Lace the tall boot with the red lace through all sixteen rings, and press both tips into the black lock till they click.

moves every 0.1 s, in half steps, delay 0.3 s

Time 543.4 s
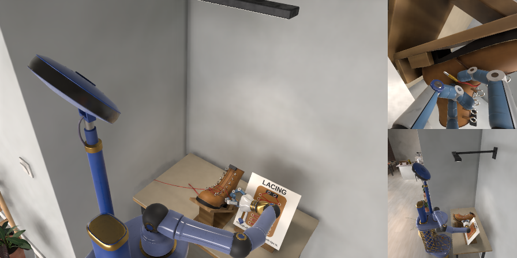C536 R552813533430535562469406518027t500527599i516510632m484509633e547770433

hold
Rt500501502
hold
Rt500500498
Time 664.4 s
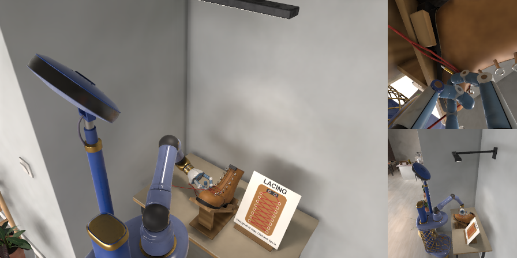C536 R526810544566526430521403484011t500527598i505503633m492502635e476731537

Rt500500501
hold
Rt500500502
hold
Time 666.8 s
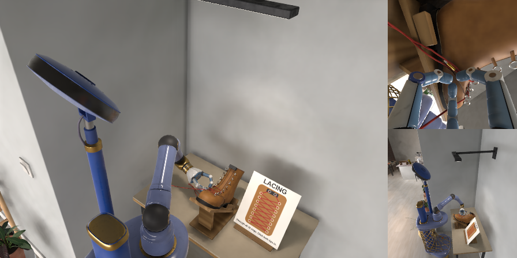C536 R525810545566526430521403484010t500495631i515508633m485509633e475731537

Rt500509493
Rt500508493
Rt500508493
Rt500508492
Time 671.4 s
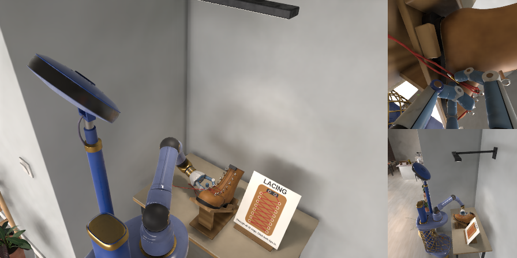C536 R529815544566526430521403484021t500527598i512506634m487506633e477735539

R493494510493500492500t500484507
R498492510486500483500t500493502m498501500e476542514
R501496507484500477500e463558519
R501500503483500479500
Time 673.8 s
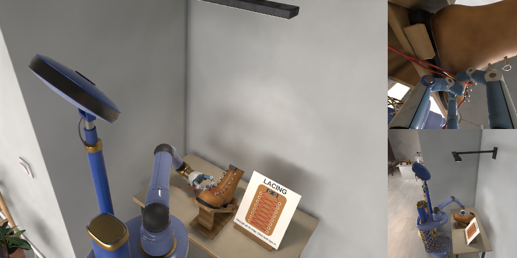C536 R528813547569505427504400497016t500515613i514509632m485509632e469748542

R506500492t500506492e487500501
R504500495t500506492
Rt500504495
hold
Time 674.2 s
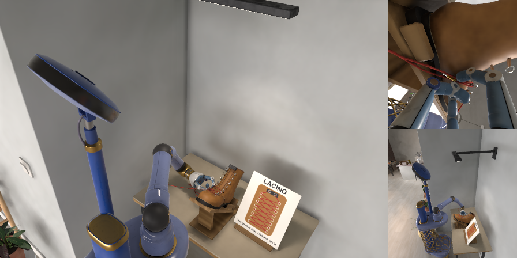C536 R529813545569505427504400497022t500523604i514509632m485509632e467748542

Rt500501500
Rt500501501i497498501m503498501
Rt500501502
Rt500500501i497498501m503498501
Rt500499499i496497499m504497499
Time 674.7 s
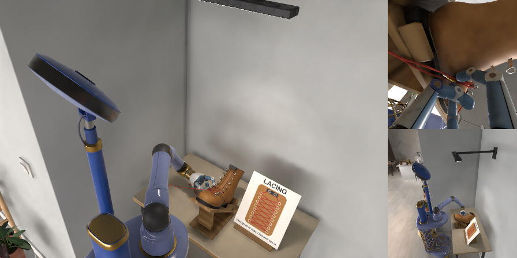C536 R530813545569505427504400497024t500527599i514509632m485509632e467748542

Rt500499500i495497499m505497499
Rt500499499i495497498m505497498
Rt500500498i495497498m505497498
Rt500500498i495497497m505497497
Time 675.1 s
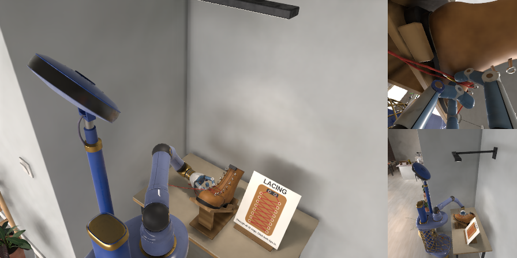C536 R530813545569505427504400497017t500527599i509505633m490505633e467748542

hold
Rt500500501m505499498
Ri495499498
Rt500501502
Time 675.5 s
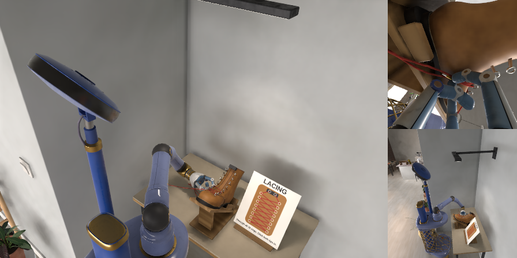C536 R530813545569505427504400497013t500527598i508503632m492503632e467748542

hold
hold
R499498502
R496498505
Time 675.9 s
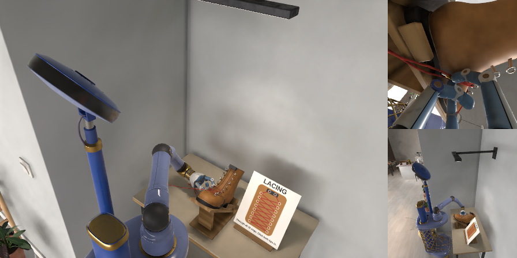C536 R530813545569505427504400497013t500528600i508503633m492503633e467748542

R493496506
R492496507
R491494509
R491494509
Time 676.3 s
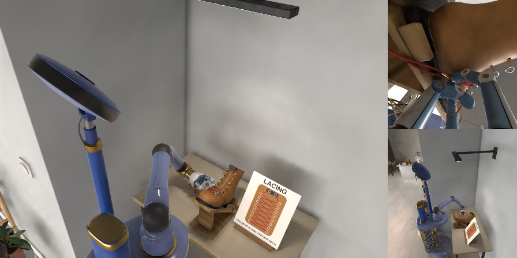C536 R529813545569505427504400497014t500528600i508503633m492503633e466748542

hold
hold
hold
R497492503507498508500
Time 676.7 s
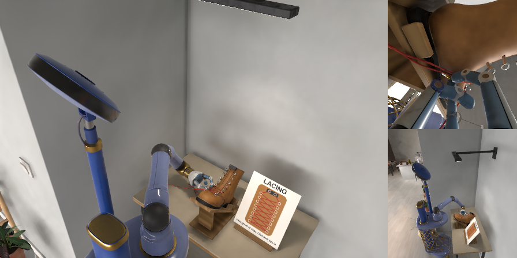C536 R527812547569505427504400497014t500528600i508503633m492503633e466748542

R490484507514498517500
R483472508524498529500
R482466511532496536500
R480462511534496542500
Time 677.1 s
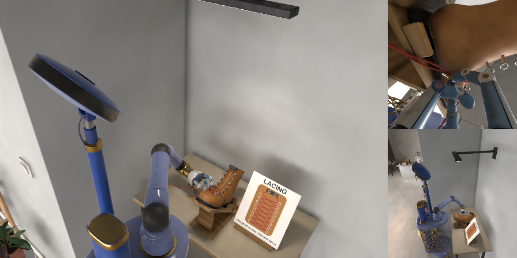C536 R527811548569510428508401493014t500528600i508503633m492503633e465743541

R480462511534496542500
R480460511536498542500
R481456509536498542500
R478444505538496541500
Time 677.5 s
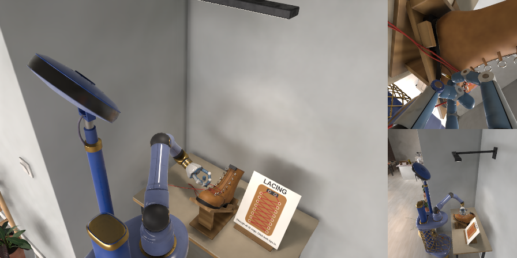C536 R522804551563548438537412470014t500528600i508503633m492503633e468719532

R475430502539496540500
R475422497539498540500
R476422496537498541500
R477420498536498538500
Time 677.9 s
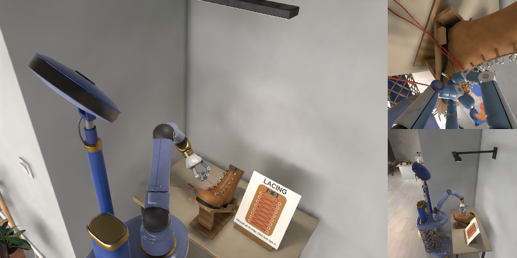C536 R518795552548575455559434453014t500528600i508503633m492503633e473698514

R476416500533498534500
R472406505526498525500
R470398508519500515500
R469394510515500511500
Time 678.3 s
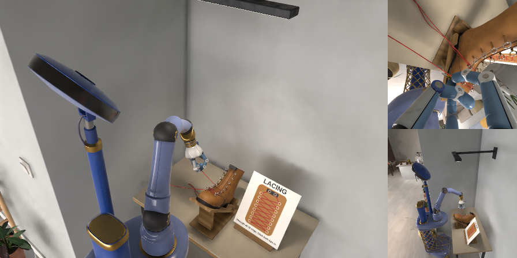C536 R511779553526594480574467441014t500528600i508503633m492503633e476684492

R469394510515500511500
R469394510516500509500
R469396510514500508500
R469396510513500510500
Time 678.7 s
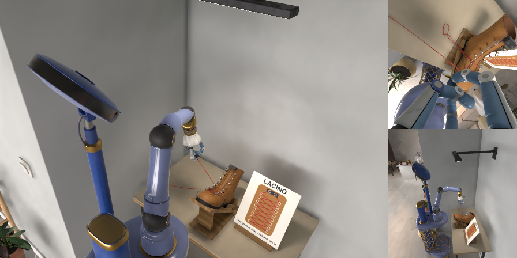C536 R504754555514599497577487438014t500528600i508503633m492503633e473680480

R471394511515500511500
R472394509516500509500
R472394509516500507500
R473394506523500504500
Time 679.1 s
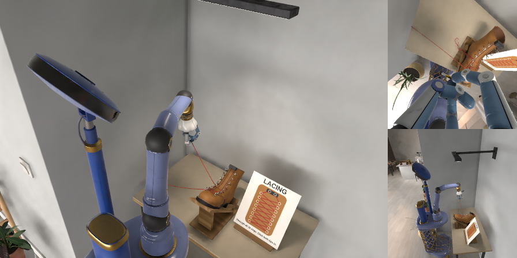C536 R498735557509599507578497437014t500528600i508503633m492503633e471678474

R477394503529500500500
R479392497534500498500
R481392498537498497500
R481394498537498495500
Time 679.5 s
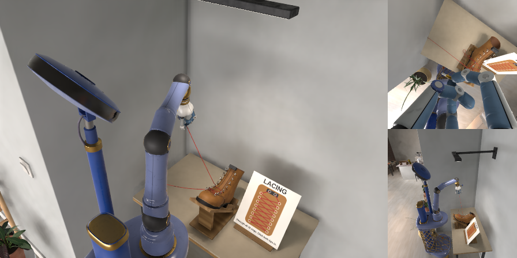C536 R492712559505597522578510438014t500528600i508503633m492503633e469677470

R480392500537500495500
R480392500535500496500
R480392500535500496500
R483394499537500497500
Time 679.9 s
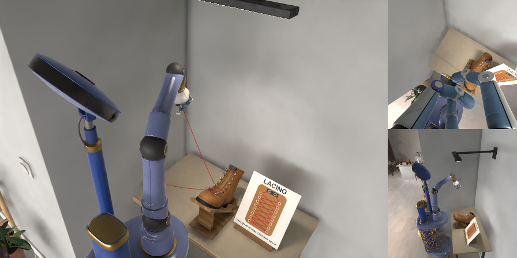C536 R487688559508588547579523443014t500528600i508503633m492503633e467677462

R484394497537500495500
R485392493542500495500
R488394492546500495500
R493394490550498496500
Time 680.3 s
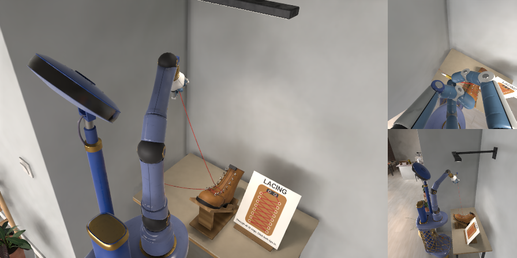C536 R483665559511573568580534451014t500528600i508503633m492503633e466677460

R493392490551498494500
R495394491551500494500
R493396492551500494500
R495396491551498494500
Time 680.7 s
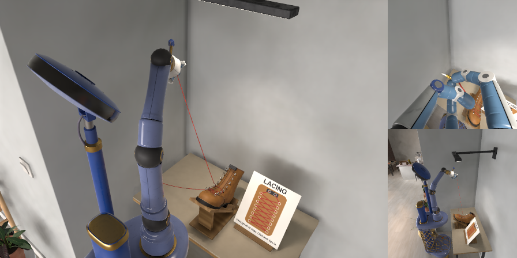C536 R481641557512546588582545465014t500528600i508503633m492503633e464677453

R497400492548498495500
R498422495538500498500
R497446497528500497500
R498472499516500498500
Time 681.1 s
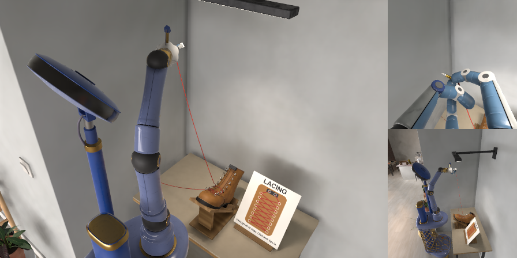C536 R479618555513512598584551483014t500528600i508503633m492503633e463677448

hold
hold
hold
hold
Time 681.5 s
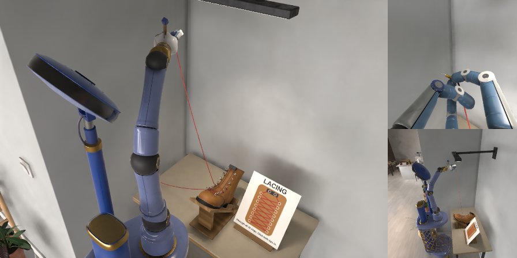C536 R479608554513495599585552492014t500528600i508503633m492503633e463678447

R502500501
hold
hold
hold
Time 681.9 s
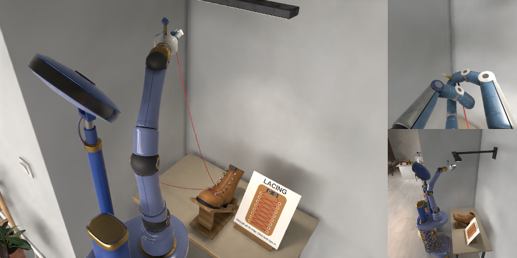C536 R479608554513495599585552492014t500528600i508503633m492503633e463678447

hold
hold
hold
R495486502506498501500
